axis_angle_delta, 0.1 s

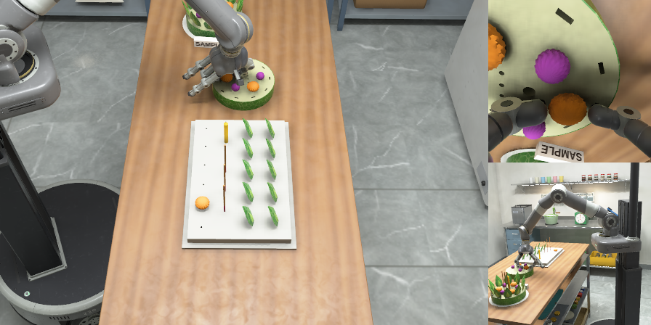R 654 -44 48, 3 33 -94, -100 8 -1, 40, tips 0 -34 158, 30 120 161, 0 29 158, -30 120 161. Base. Camera 183 -1234 1293, 25 55 -80, 92 -40 1

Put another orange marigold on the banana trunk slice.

position: 0.0 0.0 2.5; gripper: 4.1; thumb: 0.0 -0.1 0.0; index: 0.0 0.5 -0.4; middle: 0.0 0.5 0.2; ring: 0.0 0.5 -0.4
